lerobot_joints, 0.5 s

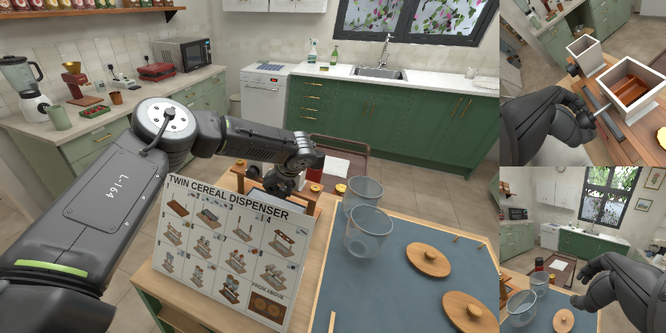R joints 74 67 -41 94 88 -69 35, 574 -331 453, 20 50 -84, 98 -8 19, 26, tips 12 20 104, 20 58 105, 5 59 106, -8 34 55, -18 32 50. L joints 103 21 -123 74 86 -75 139, 633 161 190, 16 -28 -95, -16 -95 26, 27, tips 13 -18 104, 21 -59 105, 5 -57 105, -9 -36 47, -19 -35 43. Torso joints 850. Base. Head 25 36. Camera 134 35 655, 73 34 -59, 42 -91 0
{"right_j1.pos": 74.3, "right_j2.pos": 67.3, "right_j3.pos": -40.7, "right_j4.pos": 93.7, "right_j5.pos": 87.9, "right_j6.pos": -68.9, "right_j7.pos": 35.2, "right_grip.pos": 32, "right_thumb_x.pos": 12.1, "right_thumb_y.pos": 19.9, "right_thumb_z.pos": 104.2, "right_index_x.pos": 19.8, "right_index_y.pos": 58.4, "right_index_z.pos": 105.3, "right_middle_x.pos": 5.5, "right_middle_y.pos": 58.6, "right_middle_z.pos": 105.6, "right_ring_x.pos": -8.5, "right_ring_y.pos": 34.0, "right_ring_z.pos": 55.4, "right_little_x.pos": -17.7, "right_little_y.pos": 32.4, "right_little_z.pos": 50.1, "left_j1.pos": 103.4, "left_j2.pos": 20.6, "left_j3.pos": -123.0, "left_j4.pos": 73.7, "left_j5.pos": 86.5, "left_j6.pos": -74.6, "left_j7.pos": 139.0, "left_grip.pos": 34, "left_thumb_x.pos": 12.6, "left_thumb_y.pos": -18.3, "left_thumb_z.pos": 104.3, "left_index_x.pos": 20.5, "left_index_y.pos": -59.1, "left_index_z.pos": 105.5, "left_middle_x.pos": 4.9, "left_middle_y.pos": -57.2, "left_middle_z.pos": 105.0, "left_ring_x.pos": -8.9, "left_ring_y.pos": -35.9, "left_ring_z.pos": 46.7, "left_little_x.pos": -18.5, "left_little_y.pos": -35.1, "left_little_z.pos": 42.5, "t1.pos": 849.7, "forward.pos": 0.0, "left.pos": 0.0, "turn_left.pos": 0.0, "pan.pos": 24.8, "tilt.pos": 36.0}

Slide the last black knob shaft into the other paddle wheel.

{"right_j1.pos": 74.3, "right_j2.pos": 67.3, "right_j3.pos": -40.7, "right_j4.pos": 93.8, "right_j5.pos": 88.0, "right_j6.pos": -68.9, "right_j7.pos": 35.2, "right_grip.pos": 32, "right_thumb_x.pos": 12.1, "right_thumb_y.pos": 19.1, "right_thumb_z.pos": 104.2, "right_index_x.pos": 19.7, "right_index_y.pos": 58.2, "right_index_z.pos": 105.3, "right_middle_x.pos": 5.5, "right_middle_y.pos": 58.6, "right_middle_z.pos": 105.6, "right_ring_x.pos": -8.6, "right_ring_y.pos": 34.0, "right_ring_z.pos": 55.5, "right_little_x.pos": -17.4, "right_little_y.pos": 32.4, "right_little_z.pos": 50.1, "left_j1.pos": 101.7, "left_j2.pos": 18.4, "left_j3.pos": -121.9, "left_j4.pos": 67.5, "left_j5.pos": 87.1, "left_j6.pos": -74.4, "left_j7.pos": 135.6, "left_grip.pos": 16, "left_thumb_x.pos": 15.4, "left_thumb_y.pos": -50.3, "left_thumb_z.pos": 92.3, "left_index_x.pos": 17.9, "left_index_y.pos": -40.5, "left_index_z.pos": 99.5, "left_middle_x.pos": 4.6, "left_middle_y.pos": -42.9, "left_middle_z.pos": 99.0, "left_ring_x.pos": -9.1, "left_ring_y.pos": -36.1, "left_ring_z.pos": 46.5, "left_little_x.pos": -18.2, "left_little_y.pos": -35.0, "left_little_z.pos": 42.5, "t1.pos": 849.7, "forward.pos": 0.0, "left.pos": -0.1, "turn_left.pos": 0.0, "pan.pos": 24.8, "tilt.pos": 36.0}
